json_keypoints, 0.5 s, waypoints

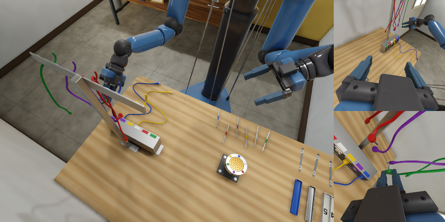R 697 -257 247, 82 8 -57, 56 -28 78, 18. L 439 237 395, 55 -66 -50, -77 -64 0, 94. Base. Camera 858 198 831, -39 -30 -87, -57 82 -3
{"right": {"points": [598.3, -267.2, 314.7, 685.9, -251.7, 231.9, 707.5, -262.5, 261.7]}, "left": {"points": [372.1, 317.1, 454.7, 394.9, 200.7, 394.7, 482.3, 273.9, 394.4]}, "base": [0.0, 0.0, 0.000]}

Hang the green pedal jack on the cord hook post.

{"right": {"points": [593.2, -269.0, 313.9, 674.5, -250.3, 223.2, 706.8, -266.9, 266.2]}, "left": {"points": [373.0, 316.6, 454.6, 395.7, 200.4, 394.5, 483.2, 273.5, 394.2]}}
